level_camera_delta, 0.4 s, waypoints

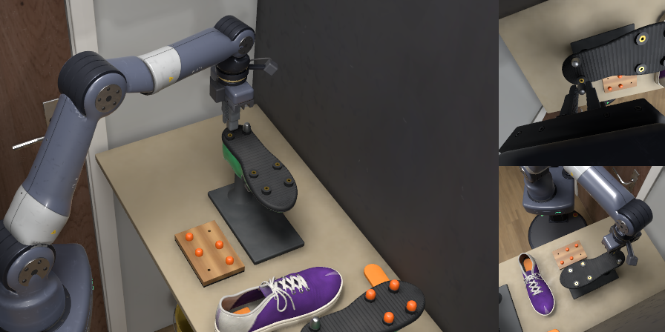R 11 1202 1371, 0 100 0, 49 0 -87, 17. Camera 1442, 3 70 72, 100 -4 0

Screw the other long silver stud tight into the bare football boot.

R500520501500500500483
